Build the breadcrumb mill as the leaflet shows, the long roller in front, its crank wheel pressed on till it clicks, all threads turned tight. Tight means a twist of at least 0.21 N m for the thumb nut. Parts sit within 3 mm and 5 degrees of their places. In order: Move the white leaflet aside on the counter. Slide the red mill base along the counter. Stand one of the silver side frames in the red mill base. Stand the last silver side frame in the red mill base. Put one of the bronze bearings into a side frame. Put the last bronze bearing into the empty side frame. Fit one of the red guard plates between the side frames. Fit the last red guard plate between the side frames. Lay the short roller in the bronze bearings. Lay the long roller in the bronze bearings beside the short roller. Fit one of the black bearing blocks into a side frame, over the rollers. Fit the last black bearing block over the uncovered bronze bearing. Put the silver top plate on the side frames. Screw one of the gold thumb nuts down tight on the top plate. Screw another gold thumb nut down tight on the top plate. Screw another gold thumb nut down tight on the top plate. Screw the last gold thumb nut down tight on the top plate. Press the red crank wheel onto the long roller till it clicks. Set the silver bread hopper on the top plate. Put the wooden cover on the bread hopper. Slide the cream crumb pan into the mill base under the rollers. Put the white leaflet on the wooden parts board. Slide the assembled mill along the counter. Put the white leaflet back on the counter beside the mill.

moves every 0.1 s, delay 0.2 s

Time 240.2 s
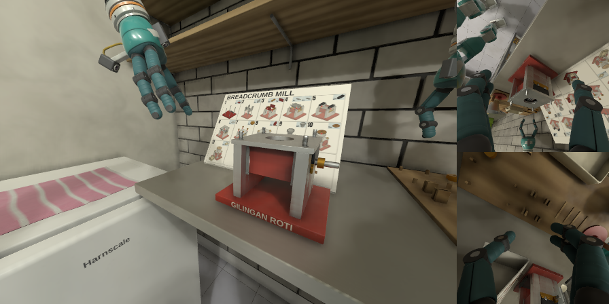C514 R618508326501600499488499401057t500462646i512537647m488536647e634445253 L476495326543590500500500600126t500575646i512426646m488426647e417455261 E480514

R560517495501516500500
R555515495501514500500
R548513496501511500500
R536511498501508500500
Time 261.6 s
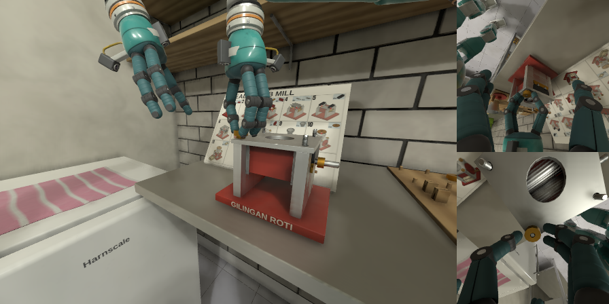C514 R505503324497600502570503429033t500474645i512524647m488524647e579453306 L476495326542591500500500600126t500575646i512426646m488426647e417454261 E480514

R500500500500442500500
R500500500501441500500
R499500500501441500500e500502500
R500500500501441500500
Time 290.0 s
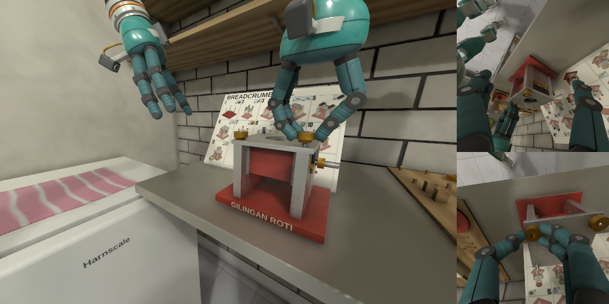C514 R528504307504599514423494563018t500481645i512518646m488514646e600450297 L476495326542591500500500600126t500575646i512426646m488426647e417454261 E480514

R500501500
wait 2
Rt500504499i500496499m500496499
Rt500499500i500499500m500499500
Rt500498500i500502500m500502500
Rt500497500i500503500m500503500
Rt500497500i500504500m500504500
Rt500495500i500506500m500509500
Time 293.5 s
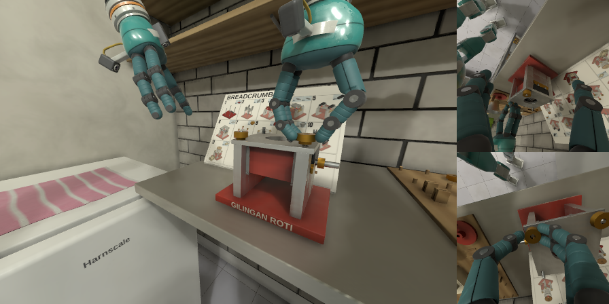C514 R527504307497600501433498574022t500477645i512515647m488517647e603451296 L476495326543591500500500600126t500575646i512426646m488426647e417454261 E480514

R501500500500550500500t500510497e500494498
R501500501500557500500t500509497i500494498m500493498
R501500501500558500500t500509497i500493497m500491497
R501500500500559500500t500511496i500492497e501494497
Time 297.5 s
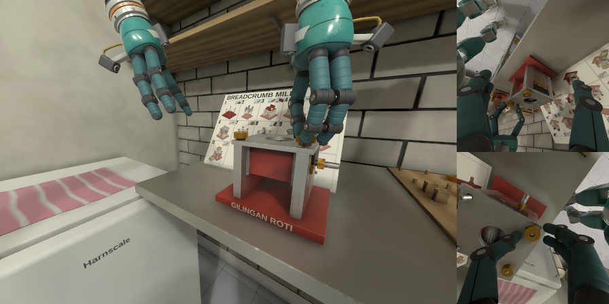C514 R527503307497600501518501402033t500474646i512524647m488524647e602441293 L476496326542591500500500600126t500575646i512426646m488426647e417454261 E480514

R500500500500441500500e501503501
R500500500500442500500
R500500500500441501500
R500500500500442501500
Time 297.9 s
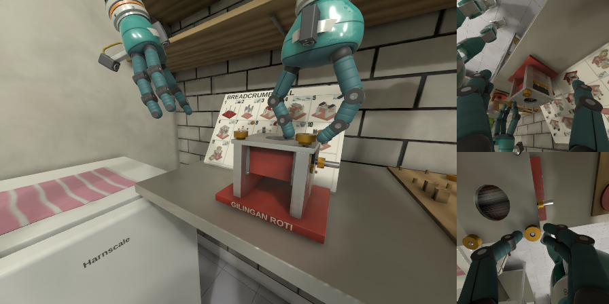C514 R528503307498600500586502450033t500474646i512525647m488524647e602443293 L476495326542591500500500600126t500575646i512426646m488426647e417454261 E480514

R500500500501441500500e500503501
R499500500501441500500
R499500500500442500500
R500501500500442500500
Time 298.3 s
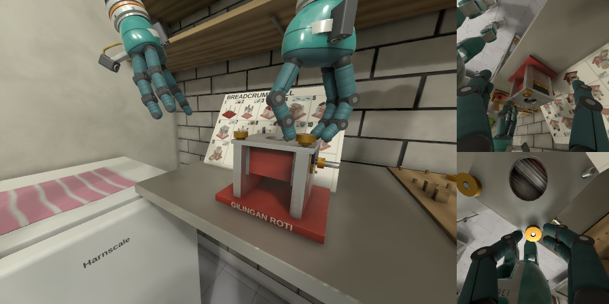C514 R527503307497600501590502543033t500474646i512525647m488524647e602445294 L476495326542591500500500600126t500575646i512426646m488426647e417454261 E480514

R500500500500441500500e501503501
R500500500500441500500
R500500500500441500500
R500500500500441500500
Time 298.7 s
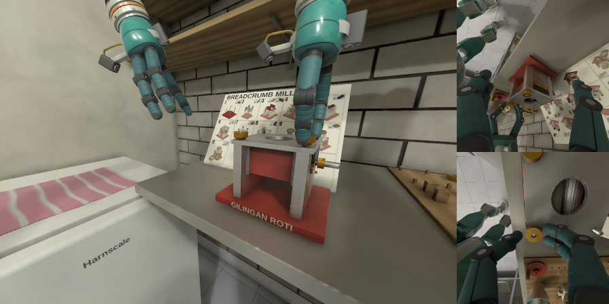C514 R527503307498600501536500593033t500474646i512525647m488524647e602447295 L476496326542591500500500600126t500575646i512426646m488426647e417454261 E480514

R500500500500441501500e501505501
R500500500500441501500
R500500500500442500500
R500501500500442500500e499504502
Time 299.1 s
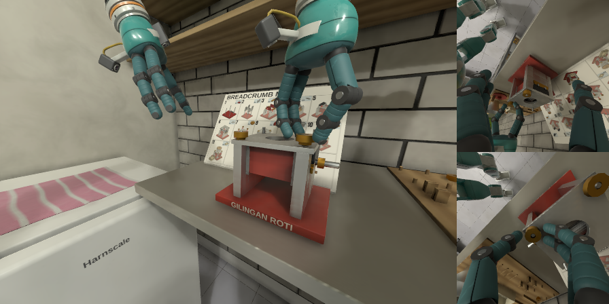C514 R527503307497600501452498588033t500474646i512525647m488524647e602450296 L476495326542591500500500600126t500575646i512426646m488426647e417454261 E480514

R500502500500445500500
R500501500500465500500
R500500500500487500500
hold
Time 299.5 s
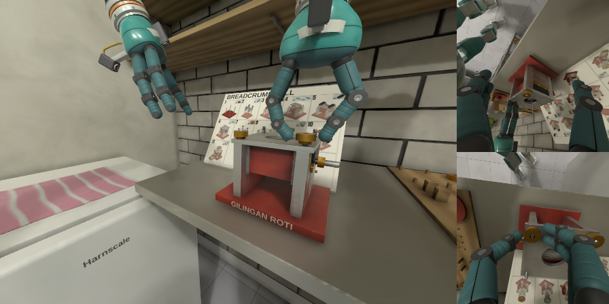C514 R528503307497600500406497533033t500474646i512525647m488524647e602452296 L476495326542591500500500600126t500575646i512426646m488426647e417454261 E480514

hold
R500501500500502500500t500504500i500496500m500496500
R500501500500503500500t500505500i500495500m500495500
R500501500500503500500t500505500i500495500m500495500
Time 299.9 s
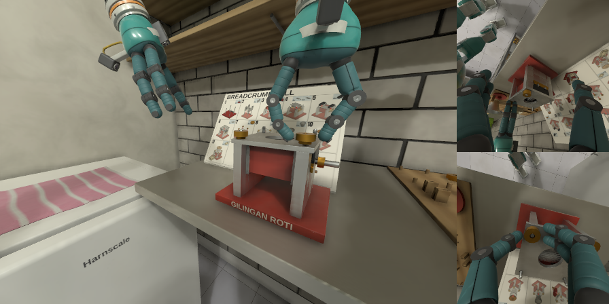C514 R528503307497600500406497533032t500475646i512524647m488524647e602452296 L476495326542591500500500600126t500575646i512426646m488426647e417454261 E480514

R500501500500504500500t500505500i500495500m500495500
R500500500500504500500t500500499i500495500m500495500
R499500500500504500500t500499500i500495500m500495500
R499500500500503500500t500499500i500495500m500498500
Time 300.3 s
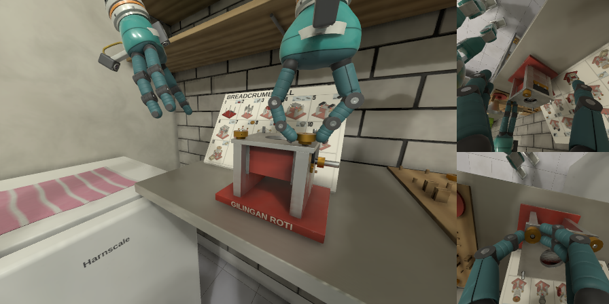C514 R528504307497600500408498539022t500479646i512517647m488518647e602452296 L476495326542591500500500600126t500575646i512426646m488426647e417454261 E480514

R500500500500504500500i500495500m500500499
R500500500500510500500i500495500m500501500
R500500500500518500500t500503499i500498499m500497499
R500501500500534500500t500508498i500496498m500494499e500495498
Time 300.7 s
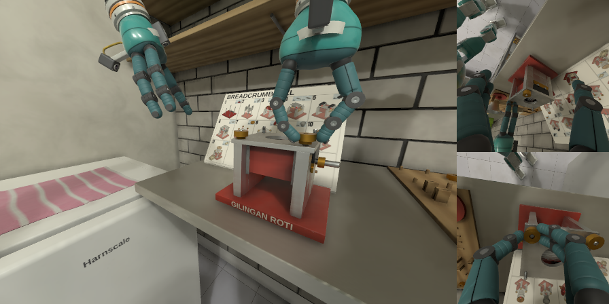C514 R527504307497600500413498549021t500477646i512513647m488517647e602452297 L476495326542591500500500600126t500575646i512426646m488426647e417454261 E480514

R501501500500549500500t500512496i500493497m500490497
R501500500500557500500t500511496m500492497
R500500500500558499500t500509497m500493498
R500500500500558499500t500509497i500492497m500491497e499494499
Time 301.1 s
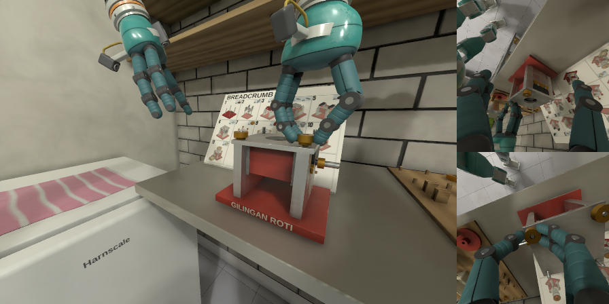C514 R527504307497600501466498594018t500480645i512513647m488516646e602450296 L476496326543591500500500600126t500575646i512426646m488426647e417454261 E480514

R501500499500558500500t500511496i500491496m500490497
R501500499500558501500t500509497i500492497m500491497
R501500499499558500500t500511496i500491496e499494498
R500500498499558500500t500512496i500490496m500489496
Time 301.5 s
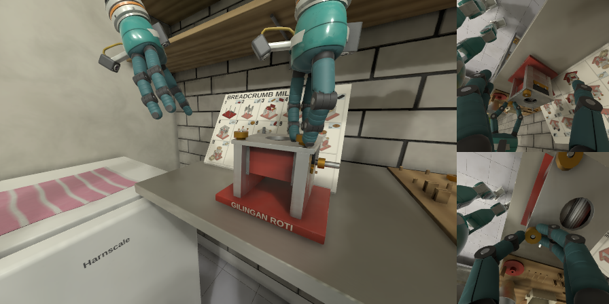C514 R528504307497600501549500587018t500480645i512513646m488516647e602449295 L476495326542591500500500600126t500575646i512426646m488426647e417454260 E480514

R500500498499558500500
R500500498500558500500t500511496e500494498
R500500498500558500500
R500500498500558500500
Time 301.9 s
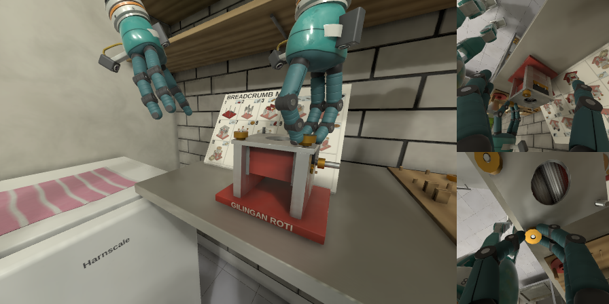C514 R528504307497600501595502531017t500480645i512514646m488516646e602446294 L476496326542591500500500600126t500575646i512426646m488426647e417454260 E480514

R499500498499558500500
R499500498499558500500e499493498
R499500498500558500500
R499500498500558500500
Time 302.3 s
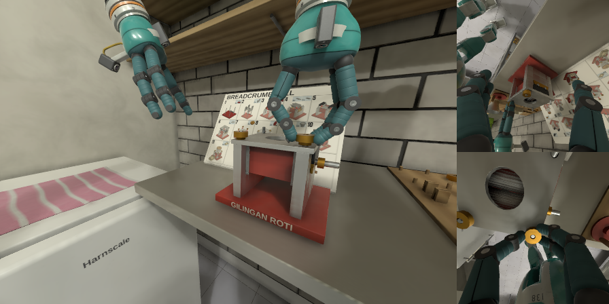C514 R528504307498600501586502448017t500480645i512513646m488516646e602444294 L476495326542591500500500600126t500575646i512426646m488426647e417454260 E480514

R498500498500558500500
R498500499500558500500e499493498
R498500499500558501500
R498500499500558501500
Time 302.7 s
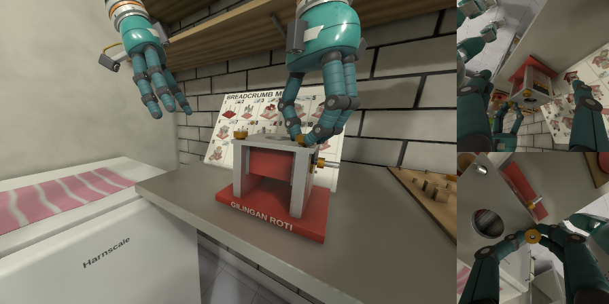C514 R528504307498600501517501401017t500480645i512513646m488515646e602442293 L476495326542591500500500600126t500575646i512426646m488426647e417454261 E480514

R498500500500557500500
R498500500500558500500e498493498
R498500500500558500500
R499500501500558500500
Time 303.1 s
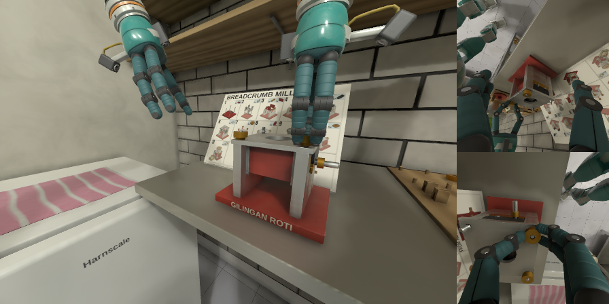C514 R528504307498600501437499422017t500480645i512513646m488515646e602440292 L476495326542591500500500600126t500575646i512426646m488426647e417454261 E480514

R499500501500554500500
R499500501500534500500
hold
R500500501500502500500
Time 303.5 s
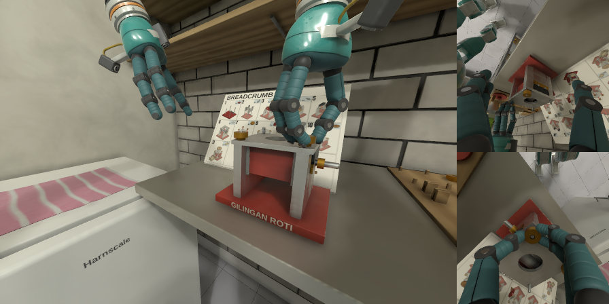C514 R528505307498600501402498483017t500480645i512513646m488515646e601438292 L476496326543591500500500600126t500575646i512426646m488426647e417454261 E480514

hold
hold
R500499501500498500500t500509497i500493498m500492498
R500499501500495500500t500503499i500498499m500497499
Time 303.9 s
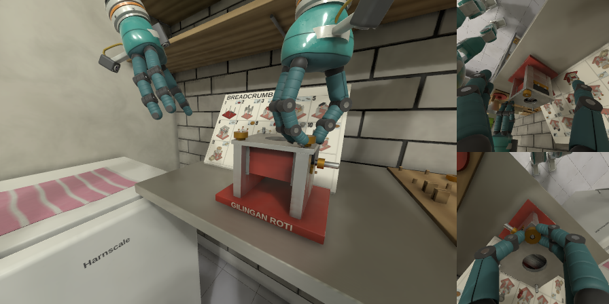C514 R528505307498600501401498485017t500480645i512513646m488515646e601438292 L476496326542591500500500600126t500575646i512426646m488426647e417454261 E480514

R500498501500489500500t500499500i500501500m500501500
R500497501500481500500t500498500i500502500m500502500e501498499
R500498500500465501500t500497500i500503500m500503500
R500499500500450501500t500496500i500503500m500504500
